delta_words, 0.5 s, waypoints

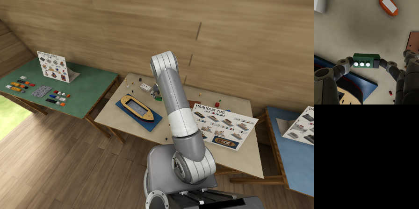R 21 838 667, 0 100 0, 98 0 -19, 64, tips 0 -45 176, 30 100 174, 0 42 178, -30 100 175. Base. Camera 927, 0 82 57, 100 0 0

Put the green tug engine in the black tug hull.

R left 190 up 32 near 61 cw 25 close 15t500515497i500500500m500476495r500500500 B500500500
